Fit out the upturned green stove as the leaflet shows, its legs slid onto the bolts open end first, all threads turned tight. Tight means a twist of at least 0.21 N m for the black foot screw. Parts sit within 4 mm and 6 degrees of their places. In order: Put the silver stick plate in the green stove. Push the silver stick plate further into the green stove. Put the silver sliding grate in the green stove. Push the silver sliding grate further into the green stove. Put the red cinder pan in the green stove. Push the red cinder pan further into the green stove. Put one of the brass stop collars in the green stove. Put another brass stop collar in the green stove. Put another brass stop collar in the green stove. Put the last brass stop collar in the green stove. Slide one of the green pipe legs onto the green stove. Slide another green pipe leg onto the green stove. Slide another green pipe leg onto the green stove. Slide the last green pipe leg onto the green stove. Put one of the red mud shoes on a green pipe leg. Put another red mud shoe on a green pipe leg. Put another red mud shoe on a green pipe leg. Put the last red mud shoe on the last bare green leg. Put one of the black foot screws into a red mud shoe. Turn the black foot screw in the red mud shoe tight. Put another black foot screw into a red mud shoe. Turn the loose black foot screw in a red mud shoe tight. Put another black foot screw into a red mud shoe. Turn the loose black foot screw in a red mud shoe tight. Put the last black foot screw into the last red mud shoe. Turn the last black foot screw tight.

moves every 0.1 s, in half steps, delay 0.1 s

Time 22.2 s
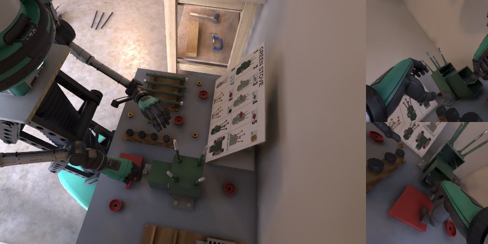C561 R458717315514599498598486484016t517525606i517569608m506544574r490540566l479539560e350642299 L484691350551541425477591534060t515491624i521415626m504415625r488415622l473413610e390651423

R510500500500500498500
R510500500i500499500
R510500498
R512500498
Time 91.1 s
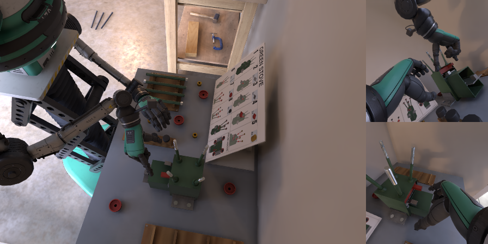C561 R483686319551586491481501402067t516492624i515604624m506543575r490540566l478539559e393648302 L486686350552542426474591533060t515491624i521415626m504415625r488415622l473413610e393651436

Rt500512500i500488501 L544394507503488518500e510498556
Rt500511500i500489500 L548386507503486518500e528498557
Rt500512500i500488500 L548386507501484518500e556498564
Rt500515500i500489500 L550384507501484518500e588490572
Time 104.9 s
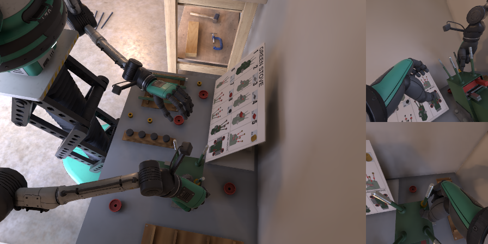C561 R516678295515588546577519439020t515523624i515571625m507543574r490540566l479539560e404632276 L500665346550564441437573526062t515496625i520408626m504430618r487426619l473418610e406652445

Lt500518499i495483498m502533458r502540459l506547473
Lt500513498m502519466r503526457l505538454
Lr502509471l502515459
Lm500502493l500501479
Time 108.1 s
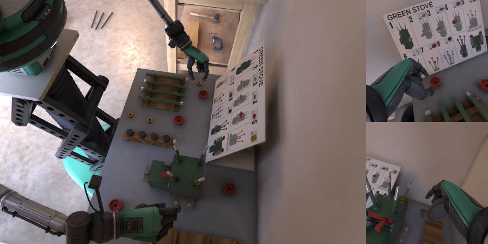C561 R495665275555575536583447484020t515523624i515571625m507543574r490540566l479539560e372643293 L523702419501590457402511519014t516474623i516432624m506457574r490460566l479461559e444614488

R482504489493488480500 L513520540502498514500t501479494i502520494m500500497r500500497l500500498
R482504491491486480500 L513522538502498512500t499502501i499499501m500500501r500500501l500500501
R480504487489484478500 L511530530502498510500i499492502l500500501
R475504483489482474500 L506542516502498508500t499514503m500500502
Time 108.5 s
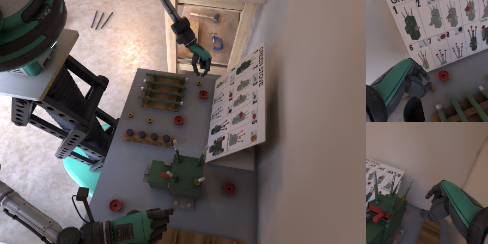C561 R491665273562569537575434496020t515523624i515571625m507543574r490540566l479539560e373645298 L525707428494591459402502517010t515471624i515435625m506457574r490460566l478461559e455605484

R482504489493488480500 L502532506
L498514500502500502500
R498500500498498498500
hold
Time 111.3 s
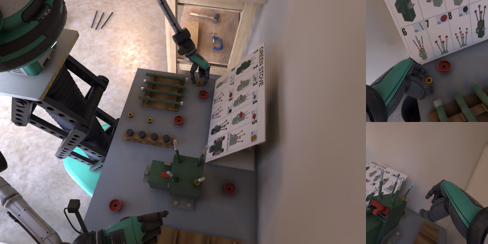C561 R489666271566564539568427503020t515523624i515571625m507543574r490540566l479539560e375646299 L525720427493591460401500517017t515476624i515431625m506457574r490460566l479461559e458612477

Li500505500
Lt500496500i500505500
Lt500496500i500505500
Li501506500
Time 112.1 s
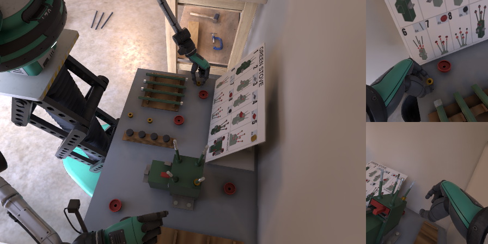C561 R489666271566564539568427503020t515523624i515571625m507543574r490540566l479539560e375646299 L525720427493591460401500517007t515471624i516439625m506457574r490460566l479461559e458612477

Lt500490497i501508497m500500497r500500497
Lt500494499i500503499m500500497r500500497l501499498
Li500504499m500500497l500500498
Lt500495499m500500497r500500497l500500498
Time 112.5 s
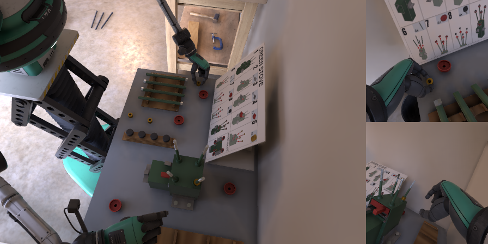C561 R489666271566564539568427503020t515523624i515571625m507543574r490540566l479539560e375646299 L525720427493591460401500517006t516470624i515439625m506456570r491460562l479460556e458612477

Lm500500497l500499498
hold
Lr499499499
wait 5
Lt500494498i501506498r500499499
Lt500493498i501507498m500499499l500500499
Lt500492498i501508498m500499498r500499498
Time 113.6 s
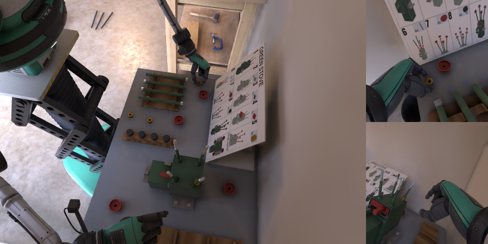C561 R489666271566564539568427503020t515523624i515571625m507543574r490540566l479539560e375646299 L525720427493591460401500517006t516470624i515439625m506456567r490459559l479459553e458612477

hold
Lm500500498r500499499
hold
L500498500
L500482500
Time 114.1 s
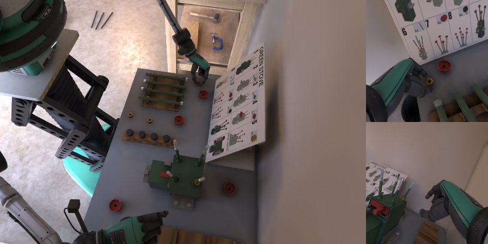C561 R489666271566564539568427503020t515523624i515571625m507543574r490540566l479539560e375646299 L525720427493591460401500517007t515469624i515439626m507455564r490458557l478459552e458612477

L500462496
R500498500 L499440478
L499428456498500502500t501491498i501509498r500499499l500499499
L502426428498500504500
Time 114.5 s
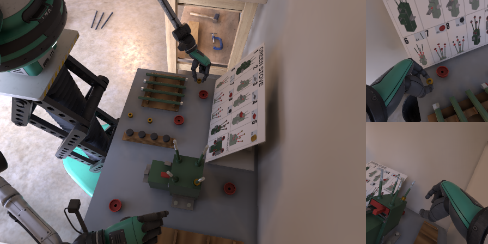C561 R489666271566564539568427503020t515523624i515571625m507543574r490540566l479539560e375646299 L525708422492591460401499517006t515469624i515439626m507455564r490457557l478459552e453609483

R500500500 L501430406496502504500t501489497i502511496m500500499
L501434396496502504500t501488496i502512495
L501434396496500504500t501486496i502514495r500500499
L499436396496500506500t502484495i503515495e527502471
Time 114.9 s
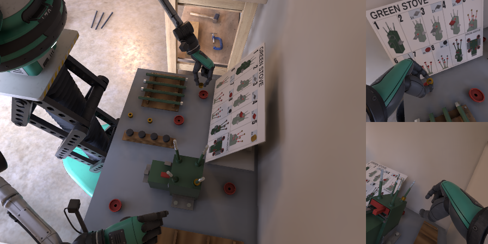C561 R489666271566564539568427503020t515523624i515571625m507543574r490540566l479539560e375646299 L525693401489590458402496517006t515469624i516440625m507455563r490457556l478458551e455611481

L501434396496500504500t502483494i503516494e533500463
L501434394496500504500t502483495e535500457
L501434396496500504500t502486496i502514495l500500499
L499436396496502504500t502488497i502513496
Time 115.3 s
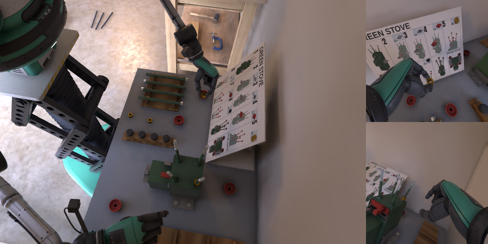C561 R489666271566564538568427503020t515523624i515571625m507543574r490540566l479539560e375646299 L525677375486588455402493518005t515468624i516440625m507455563r490457556l478458551e462611472

L499436396496500504500t502489497i501511497
L501434396496500504500t501493498i500507498
L501434398496500506500l501500501e538486429
L501434398t501493498
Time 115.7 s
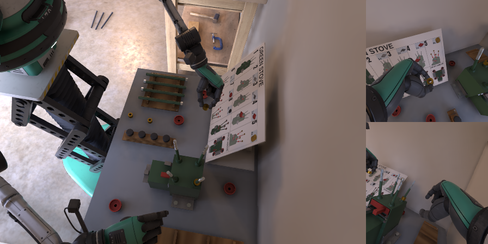C561 R489666271566564538568427503020t515523624i515571625m507543574r490540566l479539560e375646299 L525665355483587453402490518006t515469624i515439626m507455563r490457556l478458551e470610458

L499434396498500504500r500500501
L499434396496500504500
L499436398496500504500e522476413
L497448400496500504500e515474412
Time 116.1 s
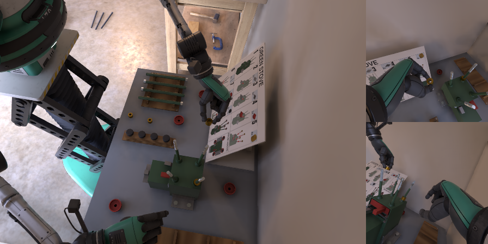C561 R489666271566564538568427503020t515523624i515571625m507543574r490540566l479539560e375646299 L525649330479585451403487519006t515469624i515439626m507455563r490457557l478458551e476606439

L495462408496500504500t501491498i501509497
L494492440t502490497i502510496
L495518474t502488497i502512496r500500499
L496520494t502486496i502513496
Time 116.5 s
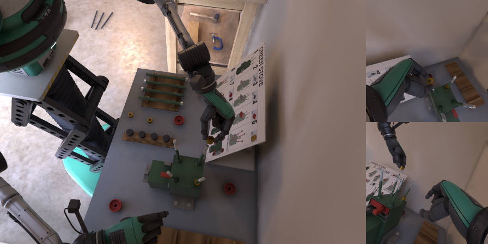C561 R489666271566564539568427503020t515523624i515571625m507543574r490540566l479539560e375646299 L524649318478584450403486519006t516469624i516440625m507455563r490457557l478458551e476605426

Lt501491498i501508498l500500499
L500500502t501493498i501507498
hold
Li501508498l500500501
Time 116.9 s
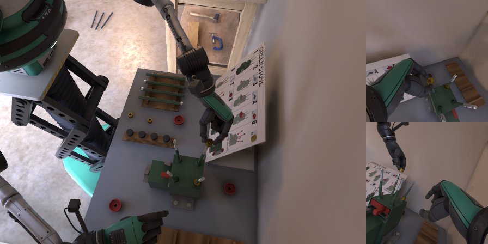C561 R489666271566564539568427503020t515523624i515571625m507543574r490540566l479539560e375646299 L524649318478584450403486519006t516469624i515439626m507455563r490457556l478458551e476605426

L500502500m500500501
L500506502
L500508502
L498510502
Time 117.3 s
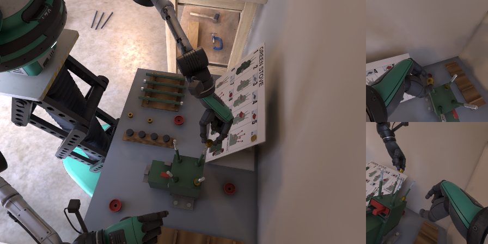C561 R489666271566564539568427503020t515523624i515571625m507543574r490540566l479539560e375646299 L524651319478584450403486519006t516469624i515439626m507456564r490457556l478458551e475606426

L498510502
L498510502
L500510500
L498508500
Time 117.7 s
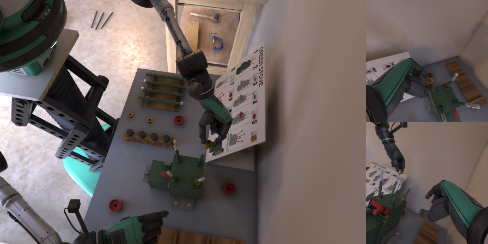C561 R489666271566564539568427503020t515523624i515571625m507543574r490540566l479539560e375646299 L523653319478584450403486519006t516469624i515439626m507456564r490457556l478458552e475607426

L498506500
L498506500
hold
hold
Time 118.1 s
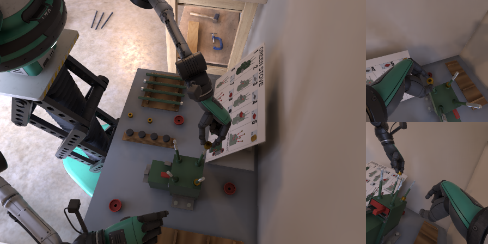C561 R489666271566564539568427503020t515523624i515571625m507543574r490540566l479539560e375646299 L523654319478584450403486519006t516469624i515439626m507456564r490457556l478458552e475607426

hold
L498506498
L498514498
L496524496t500493498r499500501
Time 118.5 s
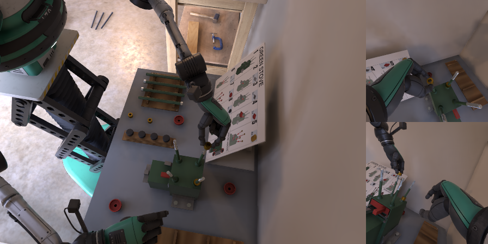C561 R489666271566564539568427503020t515523624i515571625m507543574r490540566l479539560e375646299 L523656318478584450403486519006t516469624i515439626m507456564r490457556l478458552e474608426

L494536496
L492548496
L490556494e490518488
L490560494e490518486
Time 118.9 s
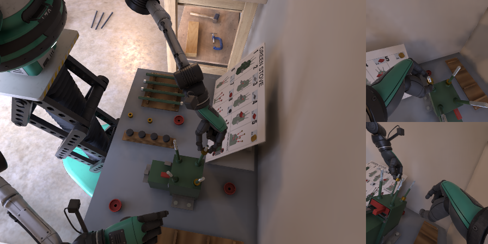C561 R489666271566564539568427503020t515523624i515571625m507543574r490540566l479539560e375646299 L521666317478584450403486519006t516469624i515439626m507456564r489457557l478458552e472612424

L490560494t500492498i501509497
L490552494t500493498i501508497
L492540496
L494526498
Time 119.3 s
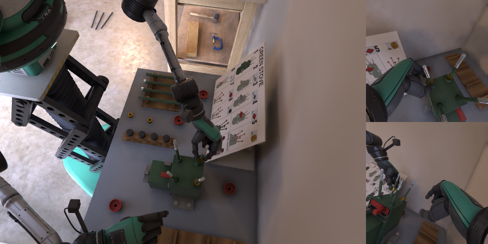C561 R489666271566564539568427503020t515523624i515571625m507543574r490540566l479539560e375646299 L519677316478584450403486519006t515469624i515440625m507456564r489457557l478458552e469616421

L498514498
L498506500
Li501508498
hold
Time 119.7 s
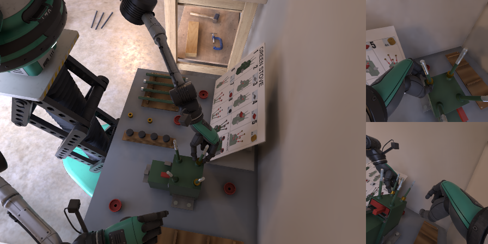C561 R489666271566564539568427503020t515523624i515571625m507543574r490540566l479539560e375646299 L519679316478584450403486519006t515469624i515439625m507455564r489457557l478458552e469617420

hold
hold
Lt501495499i501506498
Lt500498500i500502500
Lt500501500i500499500
